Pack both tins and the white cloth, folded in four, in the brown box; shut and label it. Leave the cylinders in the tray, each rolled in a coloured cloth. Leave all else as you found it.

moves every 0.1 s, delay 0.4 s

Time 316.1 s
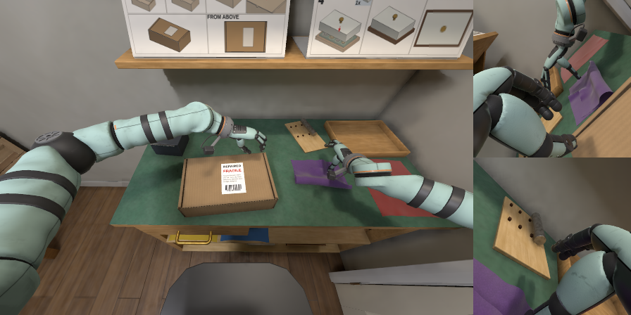C553 R588620341503592540508460591081t513490603i518588605m503589605e632566248 L515601335539592502408539496028t512481604i518440605m503440605e414564299 E500543

R490498474503500500500
R492498480502499500500
R494498486502499500500
R497498493
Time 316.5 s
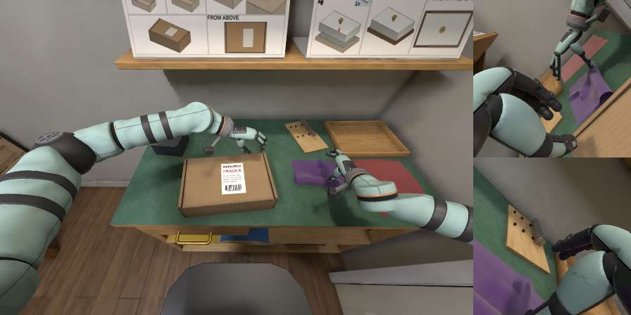C553 R583619328504589545508455589081t513490603i518588605m503590605e633566241 L515601335539592502408539496028t512481604i518440605m503440605e414564299 E500543

hold
hold
hold
Rt514508502i500505498m500503500
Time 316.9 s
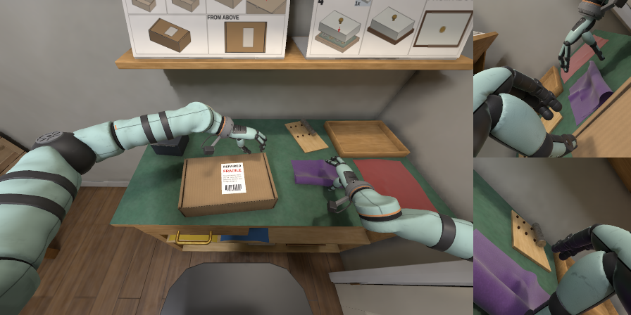C553 R581619322503588547508452588081t513490603i518588605m503590605e634566238 L515601335539592502408539496028t512481604i518440605m503440605e414564299 E500543

Rt540532497i502515493m500510498
Rt551558483i503526483m500527490
Rt535576466i504526481m501529488
Rt503571461i503517486m501528483
Rt485547473i502507494m501514490
Rt483523487i501503496m500508492
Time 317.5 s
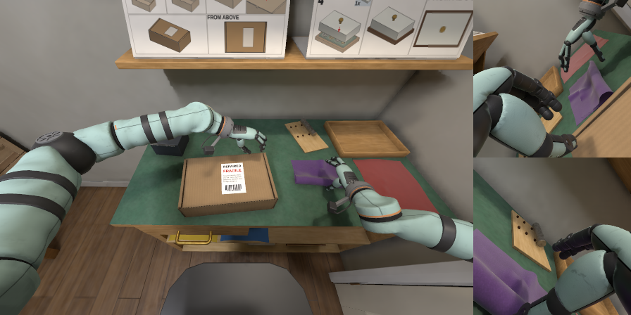C553 R581619322503588547508453588079t537504605i519597601m503595605e634566238 L515601335539592502408539496028t512481604i518440605m503440605e414564299 E500543

Rt488510495i500502497
Ri500502497
R497502497500500502500i500503496
R496507495501501505500
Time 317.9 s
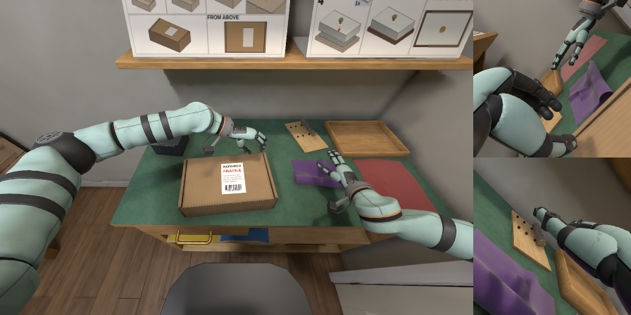C553 R581619322503588547508453588029t556580566i522618585m504626589e634566238 L515601335539592502408539496028t512481604i518440605m503440605e414564299 E500543

R494512494502501508500
R493515494502500510500
R492516493502500511500
R492516493502500511500i500499500
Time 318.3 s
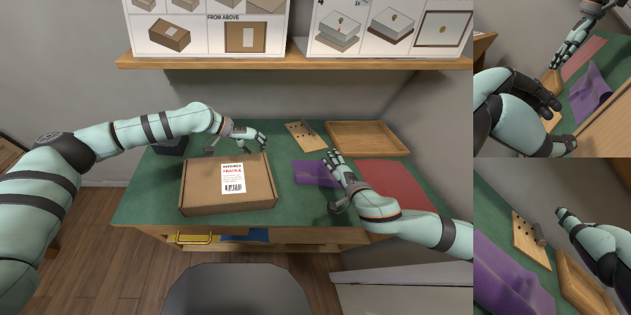C553 R580620321501588547509453588024t548587563i522618585m504628586e634568237 L515601335539592502408539496028t512481604i518440605m503440605e414564299 E500543

R493517493502500511500i500502497e496516492
R494517494502500510500
R495516496502500509500
R497514497501500507500
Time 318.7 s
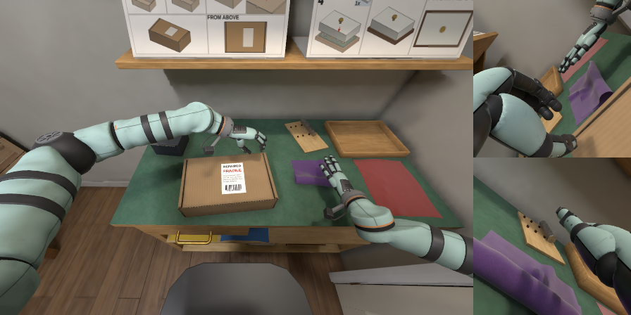C553 R577627319488586550517452586024t547587563i522618584m504629586e632575232 L515601335539592502408539496028t512481604i518440605m503440605e414564299 E500543

R499511498500500505500
R500508499500500503500
hold
R499500499
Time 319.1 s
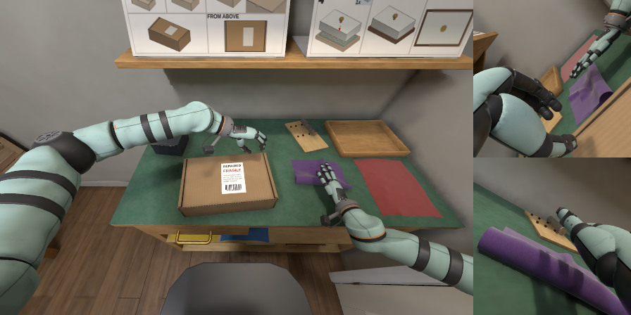C553 R574635317476582552524453585024t547587563i522618585m504629586e630582228 L515600335539592502408539496028t512481604i518440605m503440605e414564299 E500543

hold
hold
R499498499501500500500
hold
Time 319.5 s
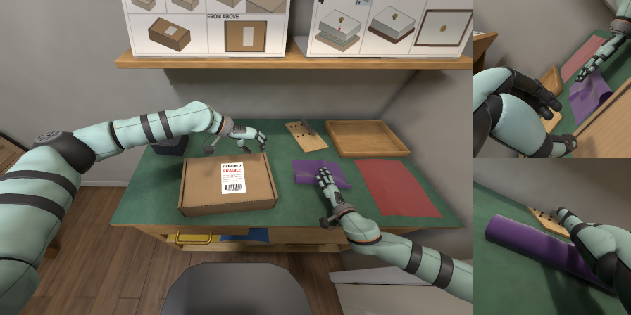C553 R574638317473581552526454585024t547587563i522618585m504629586e629584228 L515600335539592502408539496028t512481604i518440605m503440605e414564299 E500543

R500499499
R500500499
R499500499
R499500499
hold
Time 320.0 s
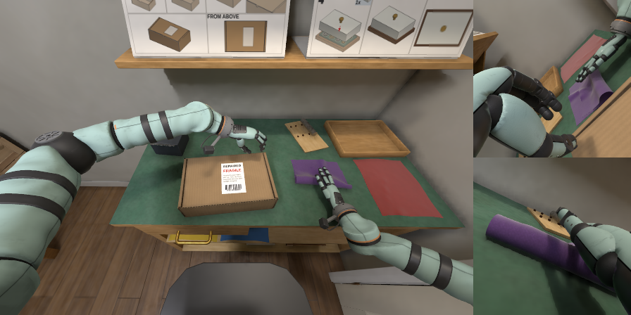C553 R574638317473580553526453585024t547587563i522618585m504629586e629584227 L515600335539592502408539496028t512481604i518440605m503440605e414564299 E500543

R499500499
hold
R499500497
R499500494
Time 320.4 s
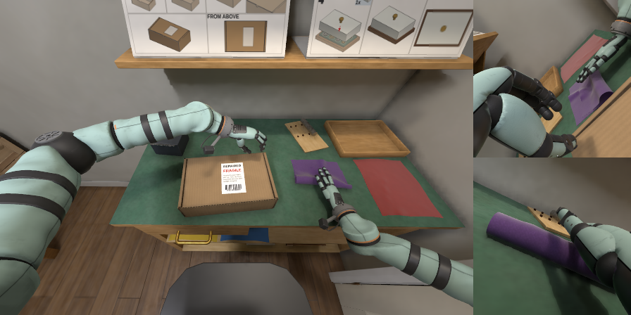C553 R574639317473580553526453585024t547587563i522618585m504629586e629585227 L515600335539592502408539496028t512481604i518440605m503440605e414564299 E500543

R499499492
R499499492
R499500493
R498500493
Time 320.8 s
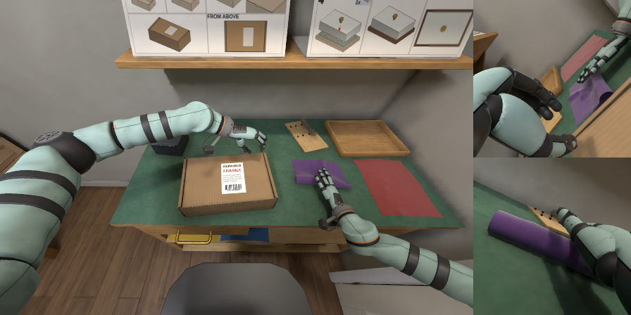C553 R574640316473580553526453585024t547587563i522618585m504629586e629585226 L515600335539592502408539496028t512481604i518440605m503440605e414564299 E500543

R498500493
R499500493
R499500493
R499500493
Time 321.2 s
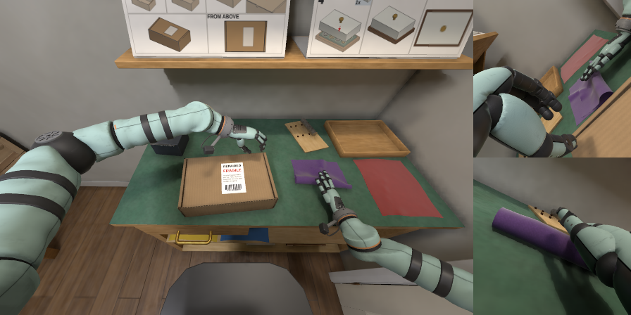C553 R574640313473580553526453584024t547587563i522618585m504629586e629585224 L515600335539592502408539496028t512481604i518440605m503440605e414564299 E500543

R499500493
R498500493
R498500493
R499499493
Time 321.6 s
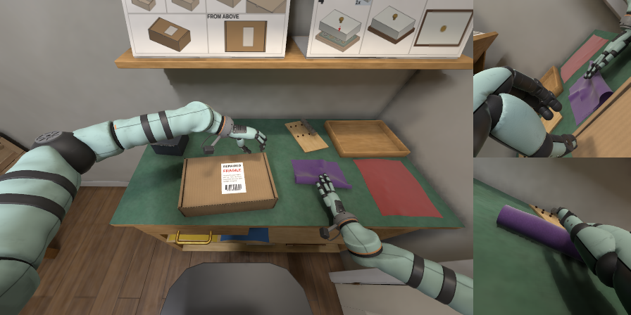C553 R574641310473580553526453584024t547587563i522618585m504629586e629585222 L515600335539592502408539496028t512481604i518440605m503440605e414564299 E500543

R499499493i500500499
R499500493i501503496
R499500493i501503496
R499500493m499498502
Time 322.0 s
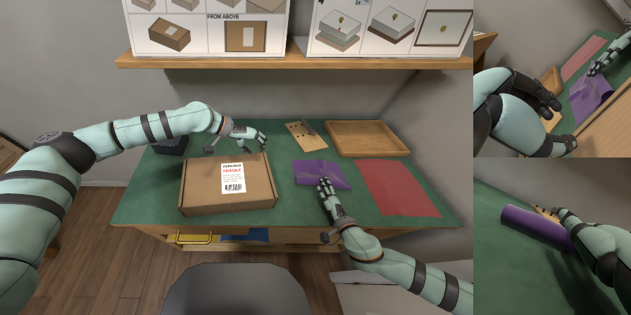C553 R573642308473580553526453584024t547587563i522618584m504630585e629585220 L515600335539592502408539496028t512481604i518440605m503440605e414564299 E500543

R499500493i500499500m498498503
R499499493m498497504
R499499493i500502497
R499500493m498495505
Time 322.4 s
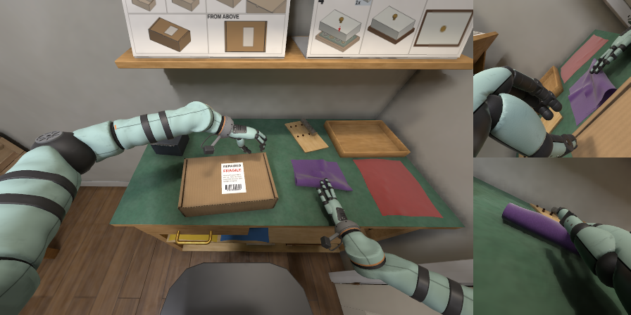C553 R573642305473580553526453584025t547587563i522618584m505630584e629585217 L515600335539592502408539496028t512481604i518440605m503440605e414564299 E500543

R499500495499500501500m499498503
Rm498497504
Rm500499502
Rm501500499
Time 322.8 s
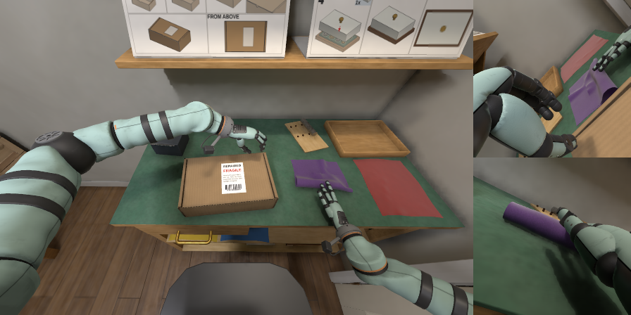C553 R573642302473580553526453584024t547587563i522617586m504631584e628584215 L515600335539592502408539496028t512481604i518440605m503440605e414564299 E500543

hold
Rm501500499
Rm500499500
Rm500499500
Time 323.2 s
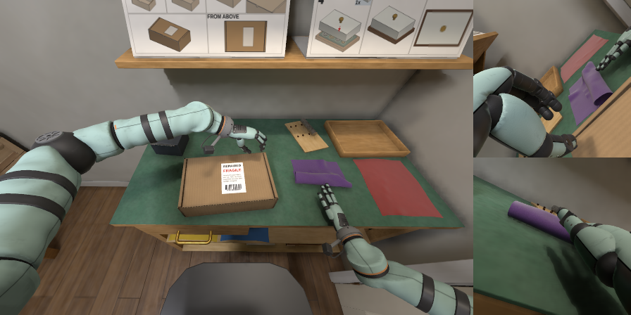C553 R573642301472580553526454585024t547587563i522618585m503628587e629584215 L515600335539592502408539496028t512481604i518440605m503440605e414564299 E500543

Rm500503496
Ri500499500
Ri500502497
hold
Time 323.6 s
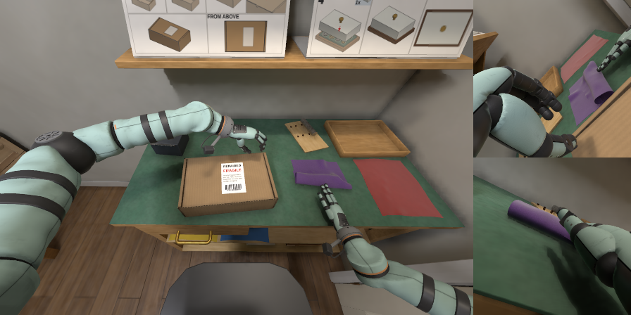C553 R573642301472580552526454585022t547587563i522618585m504625590e629584215 L515600335539592502408539496028t512481604i518440605m503440605e414564299 E500543

hold
R499490499499499498500m500499500
R499482500497499496500m500503497
R500478505493498494500
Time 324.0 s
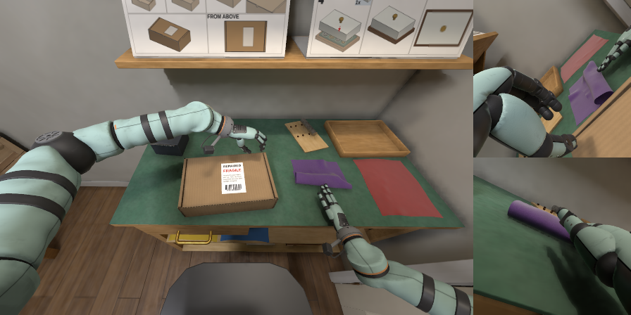C553 R573642301472580552526454585022t547587563i522617586m504626589e629584215 L515600335539592502408539496028t512481604i518440605m503440605e414564299 E500543

R502476511490497492500
R504476517489496492500m500500499
R505478520487496492500m500500499
R506480522487496492500
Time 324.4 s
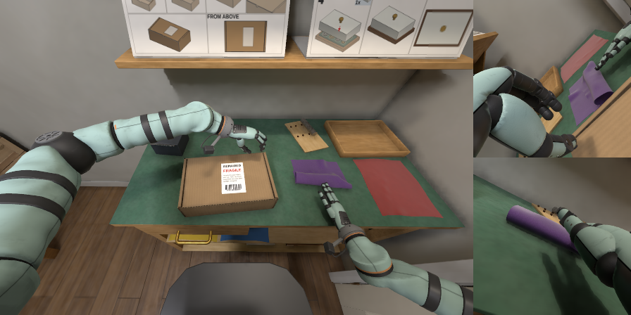C553 R573638302475583549523456587022t547587563i522618585m504626590e631578219 L515600335539592502408539496028t512481604i518440605m503440605e414564299 E500543

R506481522487496493500m500499500
R505483520486497494500m500503496
R504486519486498494500
R503488519485498495500
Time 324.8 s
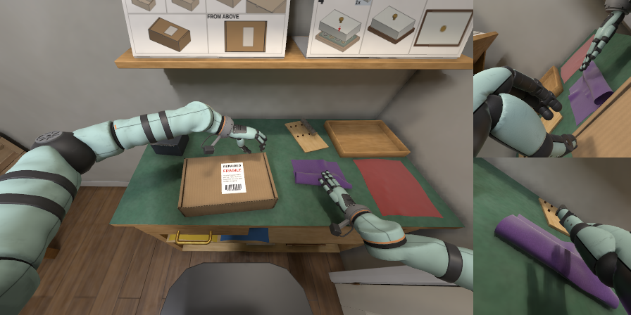C553 R575629309483593532513470595022t547587563i522618585m504626590e635564234 L515600335539592502408539496028t512481604i518440605m503440605e414564299 E500543

R503490518485498495500i500499500
R503491516487498495500i500502497
R502492514488498496500e493498523
R501493510490498497500
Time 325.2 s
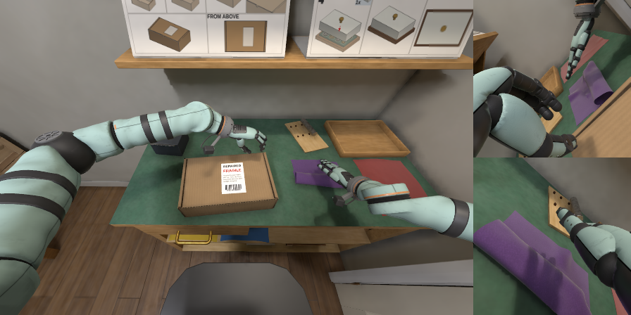C553 R578623318492599511507490599022t547587563i522618585m504625590e634557245 L515600335539592502408539496028t512481604i518440605m503440605e414564299 E500543

R500494507493499498500i501503496
hold
hold
hold
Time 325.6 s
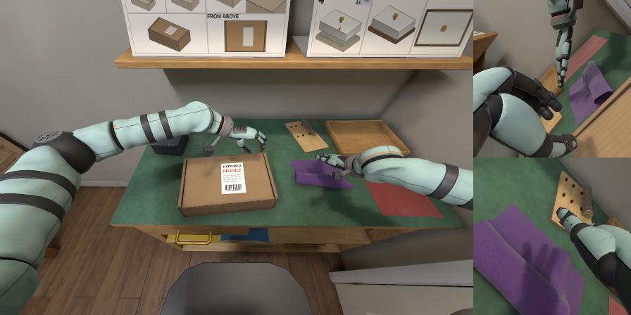C553 R580620325498600491504509599022t547587563i522617585m504626589e631556254 L515600335539592502408539496028t512481604i518440605m503440605e414564299 E500543

hold
hold
Rt508494503i499499501m500501498
Rt519473517i498489510m500494505
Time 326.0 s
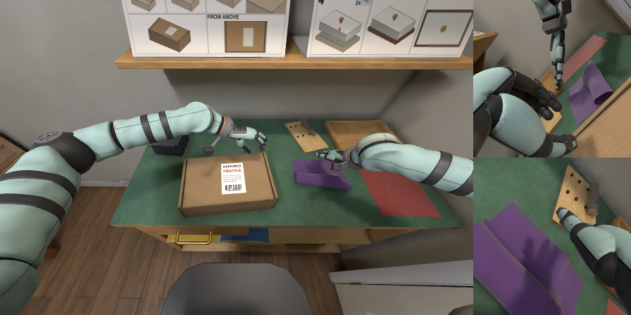C553 R580619326500599486503514599022t547587563i522618585m504626589e630556256 L515600335539592502408539496028t512481604i518440605m503440605e414564299 E500543

Rt512447532i496482514m500482512
Rt485426539i496475516m500470514
Rt452423528m500470510
Rt456448513i499489505m500481503
Rt468470500
hold
